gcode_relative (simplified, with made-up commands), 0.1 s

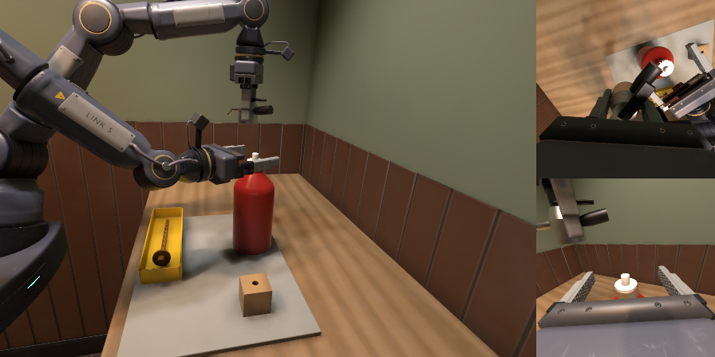R 586 238 241, 77 64 0, 64 -77 0, 110. L 560 334 319, 0 0 -100, -15 -99 0, 47. Base. Camera 597 -402 412, 3 94 -33, 100 -1 6

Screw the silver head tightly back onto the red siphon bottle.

T1 G91 G1 X-0.1 Y0.4 Z-3.8 A-0.5 B0.4 C0.0 S110.0
T2 G91 G1 X4.7 Y-17.3 Z-2.0 A0.0 B0.0 C0.0 S37.1
